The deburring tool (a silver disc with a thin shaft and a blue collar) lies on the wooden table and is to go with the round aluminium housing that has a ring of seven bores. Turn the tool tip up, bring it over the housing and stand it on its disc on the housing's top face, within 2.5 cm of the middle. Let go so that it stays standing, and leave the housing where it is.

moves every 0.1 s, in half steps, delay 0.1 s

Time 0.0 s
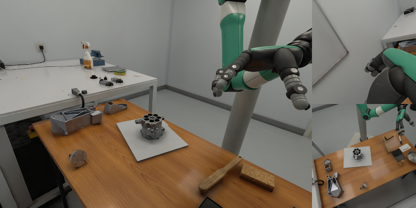C524 R551525327461554425411497545119t521486652i530630654m506630655

hold
Ri499500500m500498500
Ri497500500m500476498
Ri494500500m501446482
Ri493500499m502434454
Rm502453449
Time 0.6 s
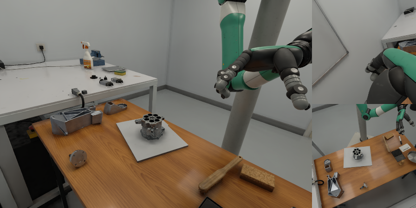C524 R551525327461554425411497545109t521486652i527630653m506602651

Rm502480464
hold
Rm500498492
Ri499499500m500499494
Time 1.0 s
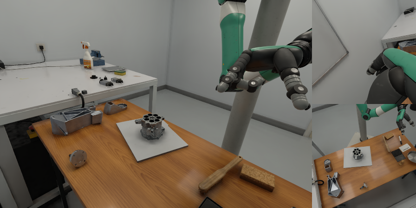C524 R551525327461554425411497545084t521486652i522626654m508555599

R487506505506496501500t500506501i499494500
R468516512518492504500t500511501i500489500m500500498
R450524519525490507500t500513501i500492499
R440528521530488507500t500513500
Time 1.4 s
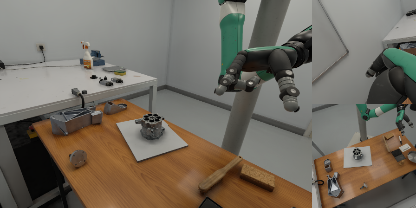C524 R548527328462558428410493542073t522492653i521617656m508554593

R431532526532486508500t500512500i500494499
R426534528532486508500t500505500i500495500
R423534529532486508500i500499500
R421534530532486508500t500507500i500494500m500500499
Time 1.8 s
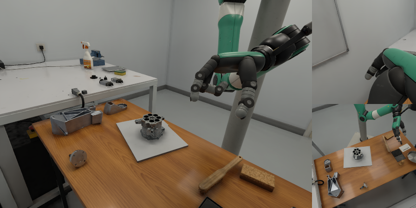C524 R533535334465572440407480529054t522507653i522608655m508554593

R418536531532486508500t500503500i500499500m501500500
R415538532531486510500t500506500i500493500m500500499
R413540531529488509500t500499500i500502500m500500501
R413538531529488509500i500502500
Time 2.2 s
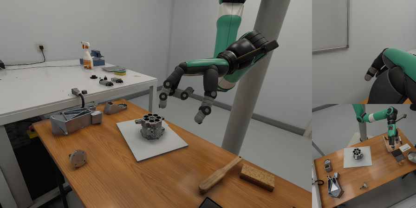C524 R515543341467583455406469512049t522511653i521605655m509554592

R415538532529488509500
R415540532530488507500
R415540532530488507500
R415540532529486509500
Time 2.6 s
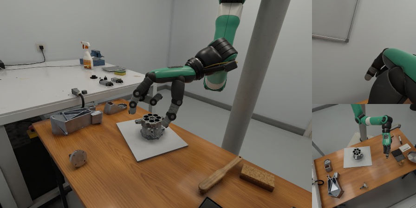C524 R496552349466590472407463495050t522510653i521606655m508554593

R415540532529486509500
R416542530527488508500
R416542530529488509500
R416544530531486510500
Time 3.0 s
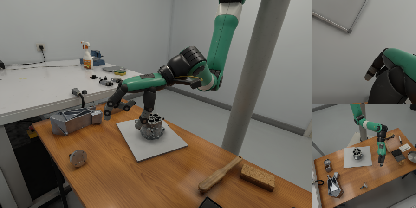C524 R477562357463592489411462477050t522510653i521607655m508554593

R417546528529486509500
R420546527530486507500
R424546527532486508500
R427546526531486510500
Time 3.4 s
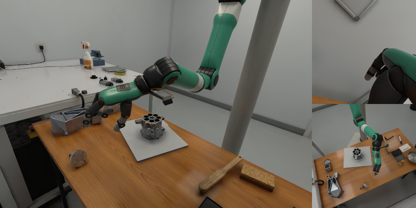C524 R458572364458591507416465458051t522510653i521607655m508554593

R432546524531486510500
R435546521531486510500
R443546520531486510500
R448546518532486508500
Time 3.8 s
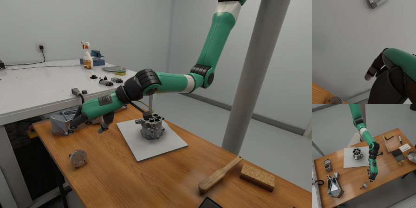C524 R442582370451584524424472442051t522510653i521607655m508554593

R454546514532484508500
R462544511532484508500
R470544508531486510500
R478544505531486510500
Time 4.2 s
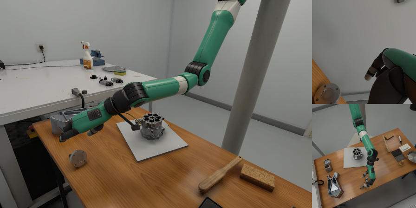C524 R430593375442571539433486427051t522510653i521607655m508554593

R486540502530486507500
R494536499526486505500
R499524497518490504500
hold
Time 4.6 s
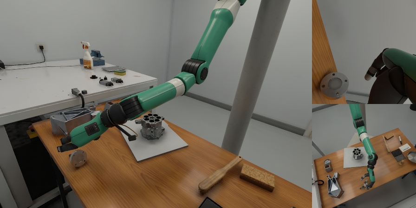C524 R427601376434559547441499419051t522510653i521607655m508554593

hold
R500500500500500500500
hold
hold
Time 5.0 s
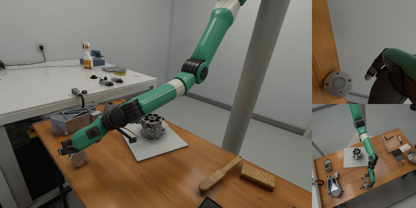C524 R427602376433557548442500419051t522510653i521607655m508554593

R504516495
R509542491
R512554488
R512550488
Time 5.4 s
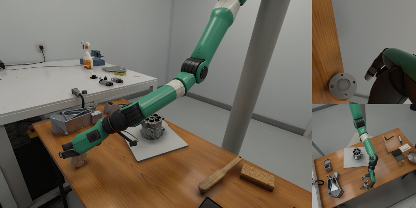C524 R428606375434557548442500419051t522510653i521607655m508554593

R510538492
R509532495
R506520496
hold
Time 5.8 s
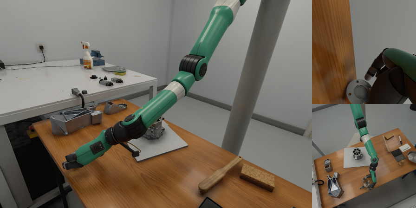C524 R431616373433557548442500419051t522510653i521607655m508554593

hold
hold
Rt500501500
R498500499500498500500t500505500i500495500
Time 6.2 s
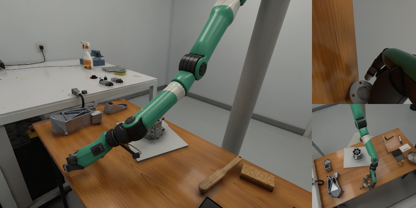C524 R431616373433557548442500419051t522510653i521607655m508554593

hold
Rt500505500i500495500
Rt500504500i500495500
Rt500504500i500495500
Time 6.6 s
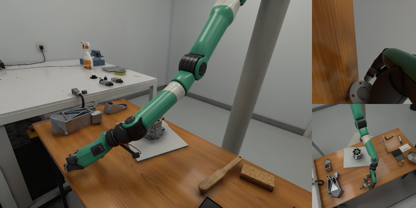C524 R431616373433557547443500418043t522514653i521601655m508554593

Rt500499500i500495500
Ri500495500
R498498499498500499500t499500500i500499500
R497496501494506493500t500506500i500496500m500500499
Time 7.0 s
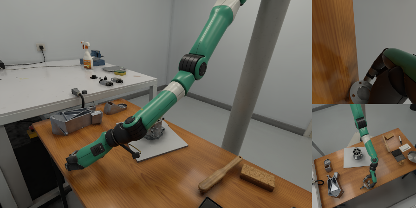C524 R430616373433558547443500418040t522514653i521596655m508554593

R495496502490514484500t500511499i501492499m500499496
R493494501485518480500t501513499i502489499
R492494503481520478500m500500496
R494492504480520480500t500513499i501487498m500500496
